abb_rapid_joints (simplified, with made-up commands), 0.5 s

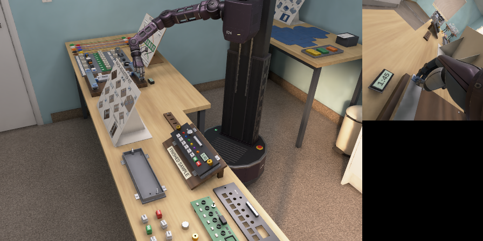R joints 48 71 -76 54 141 -59 -100, 429 -457 837, 4 4 -100, 55 83 6, 3, tips 13 32 104, 21 47 105, 5 48 105, -9 34 49, -18 31 46. Torso joints 702. Base. Camera 1734 843 1707, -66 -50 -55, -60 80 0
MoveAbsJ [48.2,70.7,-75.6,53.9,141.0,-59.5,-100.0], v10, fine, tool0;
g_MoveTo 2.7;
Set_thumb [12.6,32.1,103.9];
Set_index [20.9,46.8,105.4];
Set_middle [5.4,48.0,104.6];
Set_ring [-8.7,33.8,49.1];
Set_little [-17.8,31.4,45.7];
Set_torso [701.8];
Set_base [0.0,0.0,0.0];

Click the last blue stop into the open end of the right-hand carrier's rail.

MoveAbsJ [48.4,70.4,-75.6,53.4,140.9,-59.7,-100.0], v10, fine, tool0;
g_MoveTo 11.8;
Set_thumb [12.7,27.0,104.3];
Set_index [21.3,51.4,105.6];
Set_middle [5.8,52.4,105.0];
Set_ring [-8.8,33.9,48.7];
Set_little [-16.8,32.3,45.2];
Set_base [0.0,0.1,0.0];
